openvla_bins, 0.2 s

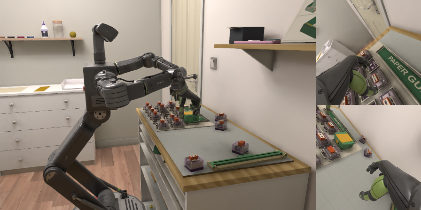R 150 46 1197, 2 97 24, 83 -15 54, 67, tips 14 6 125, 24 88 126, 7 88 125, -10 41 66, -21 39 59. L 137 -30 1646, 1 97 24, 14 24 -96, 70, tips 16 -4 124, 24 -89 126, 7 -89 125, -10 -41 61, -21 -39 56. Base. Camera 1339, -1 -97 -24

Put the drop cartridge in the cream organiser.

128 128 128 128 128 128 177 128 128 128 128 128 128 128 128 128 128 128 128 128 128 128 128 124 127 128 145 132 183 127 127 128 128 128 128 128 128 128 128 128 129 128 128 129 128 128 128
